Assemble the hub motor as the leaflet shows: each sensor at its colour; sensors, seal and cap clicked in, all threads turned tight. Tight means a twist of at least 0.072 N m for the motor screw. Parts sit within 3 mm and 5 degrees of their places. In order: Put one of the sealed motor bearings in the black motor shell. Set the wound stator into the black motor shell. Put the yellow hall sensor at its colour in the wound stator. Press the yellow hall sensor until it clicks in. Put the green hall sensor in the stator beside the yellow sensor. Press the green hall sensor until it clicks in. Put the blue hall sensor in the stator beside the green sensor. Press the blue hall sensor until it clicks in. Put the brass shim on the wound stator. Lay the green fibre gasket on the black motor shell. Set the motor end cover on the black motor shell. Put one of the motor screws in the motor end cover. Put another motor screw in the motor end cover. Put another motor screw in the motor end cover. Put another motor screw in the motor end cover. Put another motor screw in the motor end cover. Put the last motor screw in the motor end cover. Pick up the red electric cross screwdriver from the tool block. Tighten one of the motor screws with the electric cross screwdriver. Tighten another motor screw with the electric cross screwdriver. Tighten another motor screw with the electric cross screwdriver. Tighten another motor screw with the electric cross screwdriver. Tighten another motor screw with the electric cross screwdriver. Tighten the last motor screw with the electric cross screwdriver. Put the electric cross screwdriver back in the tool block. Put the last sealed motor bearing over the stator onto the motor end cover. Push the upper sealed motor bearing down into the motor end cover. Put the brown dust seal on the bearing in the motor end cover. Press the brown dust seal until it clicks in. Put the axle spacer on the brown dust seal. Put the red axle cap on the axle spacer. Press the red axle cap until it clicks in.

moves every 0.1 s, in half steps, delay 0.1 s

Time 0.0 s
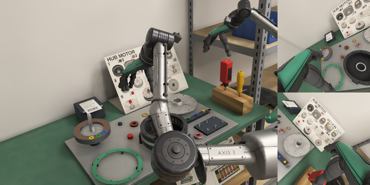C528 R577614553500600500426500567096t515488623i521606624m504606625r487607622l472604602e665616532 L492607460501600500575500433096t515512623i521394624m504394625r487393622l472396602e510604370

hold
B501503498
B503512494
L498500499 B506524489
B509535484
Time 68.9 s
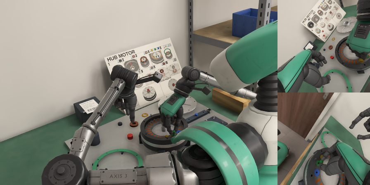C528 R518657469500600500417500444001t515536624i516560626m506544566r490542559l478540554e612645490 L481631462501600499518499402036t515479624i524427625m506428625r490460566l479461560e452610364

hold
R500504500
R500504500
R500504500
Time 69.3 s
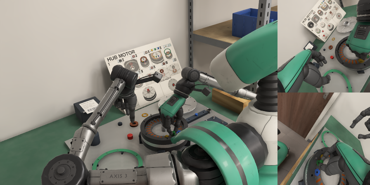C528 R518659469500600500417500444001t515537624i516560626m506544566r490542559l478540554e612646490 L481631462501600499518499402036t515479624i524427625m506428625r490460566l479461560e452610364

hold
hold
hold
R500502500t501504499i500496499
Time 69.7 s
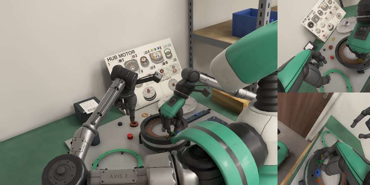C528 R518659469500600500417500444001t515537624i516560626m506544566r490542559l478540554e612646489 L481632462501600499518499402036t515479624i524427625m506428625r490460566l479461560e452610364

Rt500501500i500499500
Rt500499500i500501500
R500498500t500499500i500501500
R501496498t500498500i500502500
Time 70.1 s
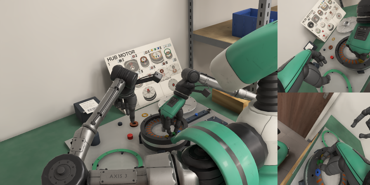C528 R518659469500600500417500444003t515535624i516561626m506545566r490542559l478540554e612646489 L481631462501600499518499402036t515479624i524427625m506428625r490460566l479461560e452610364

R501494498t500497500i500503500
R500488500
R500482500t500497500i499501500m500499503r500500502l500500502
R500486500m500499505l500499504
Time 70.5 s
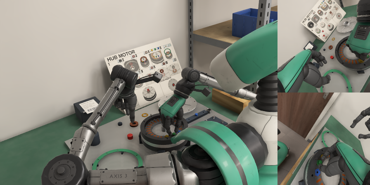C528 R518657469500600500417500444007t515532624i516564626m506544567r490542560l478540554e611645490 L481631462501600499518499402036t515479624i524427625m506428625r490460566l479461560e452610364

Rm500499505
Rm500500505r500500502l501499503
Rm500500502
R501500498503500503500t500503500i500495500m500500502r500498505l501500502
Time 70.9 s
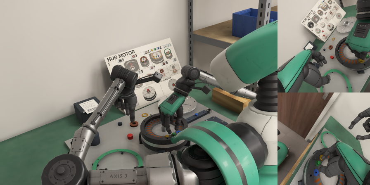C528 R518656469500600500417500444007t515531624i515564626m506543573r490542562l479539558e611645490 L481632462501600499518499402036t515479624i524427625m506428625r490460566l479461560e452610364

R507502498512500507500t500505500i500493500
R510504498520500514500t500505500i501493500l500500501
R508504496517500511500t500505500i501492499
Rt500505500i501493499
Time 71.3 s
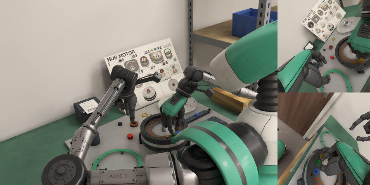C528 R519657469494599509417500444000t515536624i516557626m506543574r490540566l479539560e615646490 L481632462501600499518499402036t515479624i524427625m506428625r490460566l479461560e452610364

R500504500t500505500
R497510503t500505500
R499514502t500504499i500496499
R500516503t501505498i501495499m500500498r500500498l500500498
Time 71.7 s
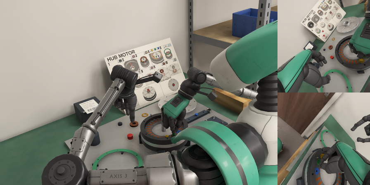C528 R519658469493599511417500444000t515540625i517552625m506543574r490540566l479539560e616646490 L481631462501600499518499402036t515479624i524427625m506428625r490460566l479461560e452610364

R500514503t501505498m500500497r500500497l500500497
R499516504t501506498i501495498m500500497
R499516504t500506499i500497499m500500497r500500497l500501498
R501516506t500505499i499500500m500500499r499501499l500501500
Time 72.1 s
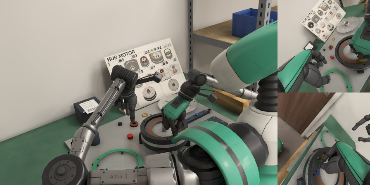C528 R519659469492599510417499444000t515538625i517548625m506543570r491540563l479539557e616647489 L481631461500600499518499402036t515479624i524427625m506428625r490460566l479461560e452610364

Rt500505499i500502501m500500502r499501501l500500501
Rt500504499i500503501m500500503r500500502l501499502
Rt500506498i500501500r500500502
R501514506500500497500i500499499
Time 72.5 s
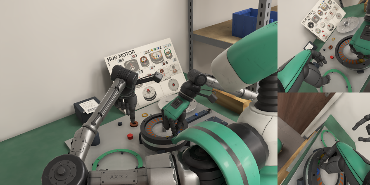C528 R519659469492599510417499444000t515538625i517550625m506543572r490540564l479539558e616647489 L481631461500600499518499402036t515479624i524427625m506428625r490460566l479461560e452610364

Rt501508498i501497499m500500499r500500499l500501500
R499518507t501507498m500500498r500500498l500501498
Rm500500497r500500497
Rl500500498
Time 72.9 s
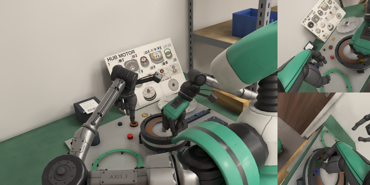C528 R519659469492599510417499444000t514540625i518550625m506543571r490540563l479540557e616647489 L481631461500600499518499402036t515479624i524427625m506428625r490460566l479461560e452610364

Ri500498499m500501498r500501498
Rt501506498l500500499
R502514504
R501496506t500501498i500502500m500500501r500500501l501500500
R502476507t500493499i499510501m500499504r500499503l500500502
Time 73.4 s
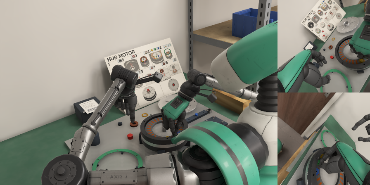C528 R519659469493599510417500444000t515540624i518552625m506544569r490541561l479540555e616646489 L481631461500600499518499402036t515479624i524427625m506428625r490460566l479461560e452610364

R506464515t500488500i499514501m500499505r500499505l500499504
R514464524i498512500m500500504r500499503
R529472550498500499500r500500502l500500502
R541480573497500497500
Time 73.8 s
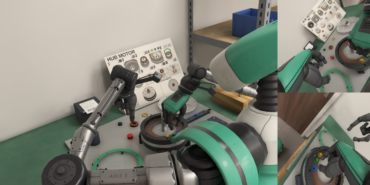C528 R522652476493599510417500444010t515529624i516565626m506544574r490540565l478539559e617643491 L481631462501600499518499402036t515479624i524427625m506428625r490460566l479461560e452610364

R550490590495500496500i499501500
R554498598494500495500t500501500l501500500
R554504601494500495500t500501500
R554510601494500495500
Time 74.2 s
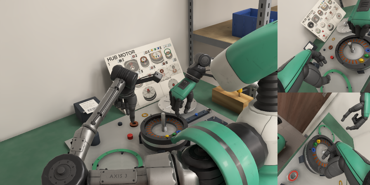C528 R532651493496600506417500444011t515529624i515565626m506544574r490540566l479539559e626640492 L481631462501600499518499402036t515479624i524427625m506428625r490460566l479461560e452610364

R554518598494500495500
R552528597495500493500
R547540588495500493500
R542548575
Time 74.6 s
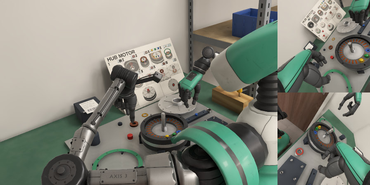C528 R544657516500600501417501444010t515529624i515565626m506544574r490540566l479539559e629638492 L481631462500600499518499402036t515479624i524427625m506428625r490460566l479461560e452610364

R530554555498500499500
R519554534
R509546515
R503532505
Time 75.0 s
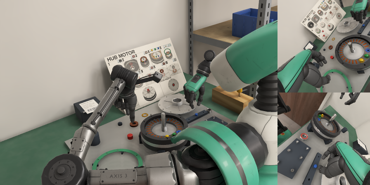C528 R549668525500600500417500444010t515529624i515565626m506544574r490540566l479539559e630640491 L481631462500600499518499402036t515479624i524427625m506428625r490460566l479461560e452610364

R500516500501500498500
hold
hold
hold
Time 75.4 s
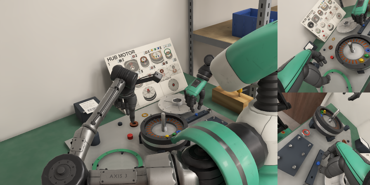C528 R549670525501600500417501444010t515529624i515565626m506544574r490540566l479539559e630641491 L481631462500600499518499402036t515479624i524427625m506428625r490460566l479461560e452610364

R500514497
R500526497499500502500
R500530497
R500524500500500503500
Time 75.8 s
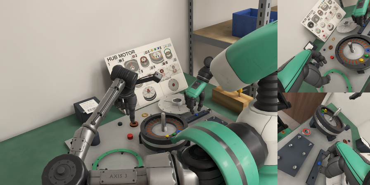C528 R549674524500600500417500444010t515529624i515565626m506544574r490540566l479539559e630642490 L481631462501600499518499402036t515479624i524427625m506428625r490460566l479461560e452610364

R500514500
hold
Rt500503499i500498499
Rt501508498i501493498m500500498r500500498l500500498
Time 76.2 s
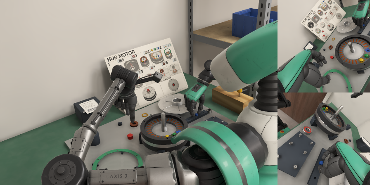C528 R549676524499600500417499444010t515529624i515565625m506544574r490540566l479539559e631643490 L481631462500600499518499402036t515479624i524427625m506428625r490460566l479461560e452610364

Rt501512497i501489497m500500497r500500497
Ri501491498m500500497l501500497
R500498500500502497500t501506498m500500497r500500497
Ri501493498m500500497r500500497l501500498
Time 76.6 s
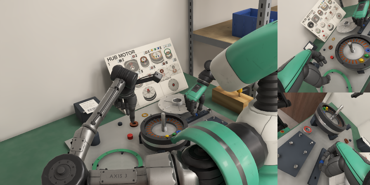C528 R549676524500600500417500444001t515536623i516559624m506544571r490540563l479539556e631643490 L481631462500600499518499402036t515479624i524427625m506428625r490460566l479461560e452610364

Rt500506498m500500497r500500497l500500498
Rm500500497r500500497l500500498
Rm500500497l500500498
Rt501507498m500500497r500501497l500501498
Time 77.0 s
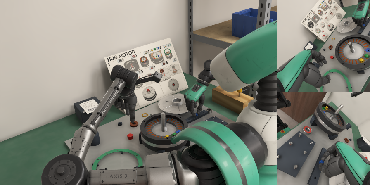C528 R549676524501600500417501444001t515536623i516559624m506544567r491540559l479539554e630643490 L481631462501600499518499402036t515479624i524427625m506428625r490460566l479461560e452610364

hold
Ri501493498m500500497l500501498
Rm500501498r499501499
hold
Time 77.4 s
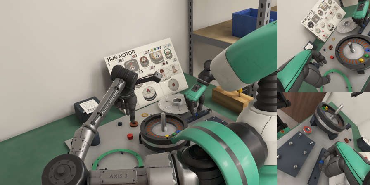C528 R549676524501600500417501444001t516536623i516559624m506544564r491541557l479540552e630643490 L481631462501600499518499402036t515479624i524427625m506428625r490460566l479461560e452610364

hold
R501498498502498501500m500500499r500501499l500501499
hold
hold
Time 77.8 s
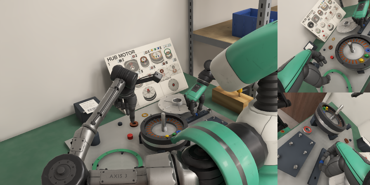C528 R549676524500600501417500444001t516536623i516559624m507545563r490542556l478541551e631643490 L481631462501600499518499402036t515479624i524427625m506428625r490460566l479461560e452610364

R500498500499500502500
hold
hold
hold
R501494498
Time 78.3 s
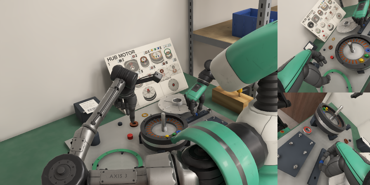C528 R549676524500600500417500444001t516536623i516559624m507545562r490542556l478542551e631643490 L481631462501600499518499402036t515479624i524427625m506428625r490460566l479461560e452610364

R500490500
R500484500
R500478500
R500466500
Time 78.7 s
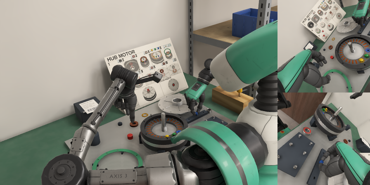C528 R549673524500600500417500444001t516536623i516559624m507545562r490542556l478542551e631642490 L481632462501600499518499402036t515479624i524427625m506428625r490460566l479461560e452610364

R498454496
R491436480500494500500
R480422461500486500500e484474516
R468424438500478500500
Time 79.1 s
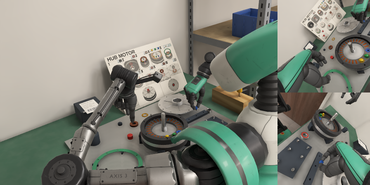C528 R548662522499600500419499441001t516536623i516559624m507545562r490542556l478542551e629638493 L481631462500600499518499402036t515479624i524427625m506428625r490460566l479461560e452610364

R459432417500474500500
R452446404498470499500
R449460398498468499500
R446474396500468500500
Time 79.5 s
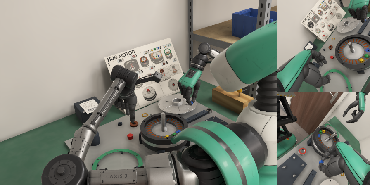C528 R539649504500600500432500426001t516536623i516559624m507545562r490542556l478542551e619636494 L481631462500600499518499402036t515479624i524427625m506428625r490460566l479461560e452610364

R446484396500470500500
R451498403500476500500
R456510412497482500500
R468526435497490500500
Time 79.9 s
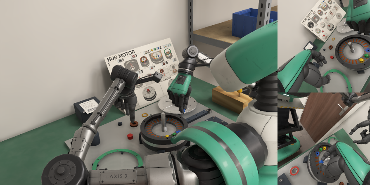C528 R528647482500600501449501414001t516536623i516559624m507545562r490542556l478542551e608638493 L481632462500600499518499402036t515479624i524427625m506428625r490460566l479461560e452610364

R480538461
R492536481
R498526493
R500516500
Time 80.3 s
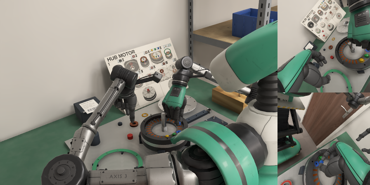C528 R524654474500600500451500413001t516536623i516559624m507545562r490542556l478542551e607642491 L481631462500600499518499402036t515479624i524427625m506428625r490460566l479461560e452610364

R502508501
R502504501
R500502500
hold
